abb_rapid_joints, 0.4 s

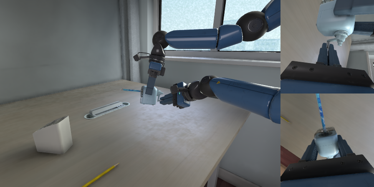R joints -25 48 42 15 -81 162, 641 114 162, 3 30 -95, 67 -71 -20, 56. L joints -26 1 87 -43 -37 -72, 600 59 113, 89 2 -46, 40 -53 75, 8. Torso joints 712. Camera 195 600 355, 69 -66 -29, -70 -72 -1
T_ROB_R: MoveAbsJ [-25.4,48.1,42.0,14.9,-81.0,162.2], vmax, fine, tool0;
T_ROB_R: g_MoveTo 56.1;
T_ROB_L: MoveAbsJ [-26.4,1.0,87.0,-43.3,-36.7,-71.8], vmax, fine, tool0;
T_ROB_L: g_MoveTo 7.5;
Set_torso [712.1];

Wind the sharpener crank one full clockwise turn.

T_ROB_R: MoveAbsJ [-25.4,48.0,42.3,14.9,-81.0,162.2], vmax, fine, tool0;
T_ROB_R: g_MoveTo 46.6;
T_ROB_L: MoveAbsJ [-24.2,-5.0,94.5,-40.0,-36.3,-76.0], vmax, fine, tool0;
T_ROB_L: g_MoveTo 0.5;
